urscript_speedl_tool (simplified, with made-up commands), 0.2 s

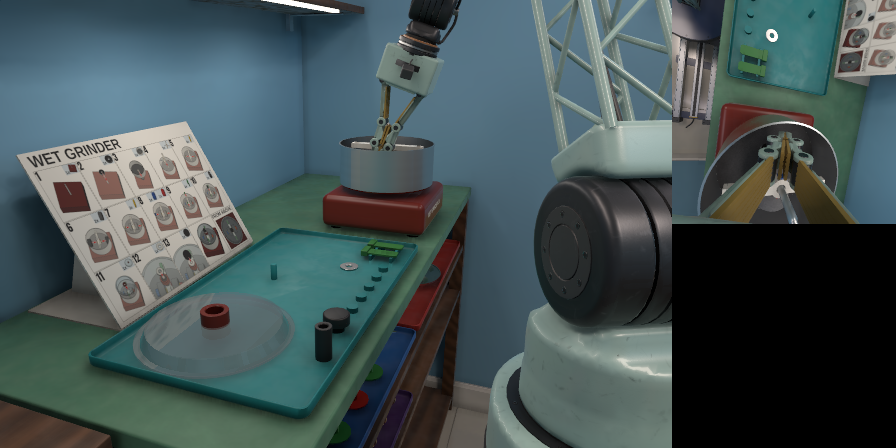R 100 226 1216, -30 95 11, -89 -32 33, 0. Base. Camera 408, 0 31 95, 100 0 0

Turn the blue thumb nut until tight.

speedl(in_tool([0.001, -0.048, 0.003, 0.00, 0.00, 0.00]), a=5)
rq_move(254)
set_base([0.000, 0.000, 0.00])
